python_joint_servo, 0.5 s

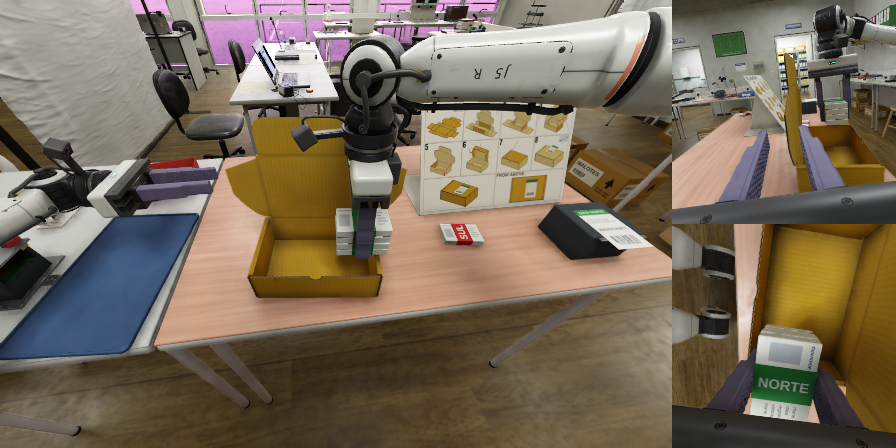R joints 112 17 -103 90 -68 85 -22, 449 -44 917, -3 -1 -100, 100 2 -3, 58. L joints 61 59 -65 64 -12 78 -94, 548 250 974, 16 -99 -1, -99 -16 4, 40. Torso joints 267. Base. Head 0 44. Camera 152 0 1240, 72 0 -70, 0 -100 0
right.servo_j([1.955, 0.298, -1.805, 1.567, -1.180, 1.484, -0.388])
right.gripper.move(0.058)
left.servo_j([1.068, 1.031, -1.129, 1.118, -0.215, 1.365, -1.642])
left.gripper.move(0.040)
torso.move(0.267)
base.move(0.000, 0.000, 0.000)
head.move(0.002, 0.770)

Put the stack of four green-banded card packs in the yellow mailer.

right.servo_j([1.831, 0.046, -1.839, 1.342, -1.232, 1.406, -0.341])
right.gripper.move(0.049)
left.servo_j([1.067, 1.032, -1.129, 1.120, -0.215, 1.364, -1.643])
torso.move(0.268)
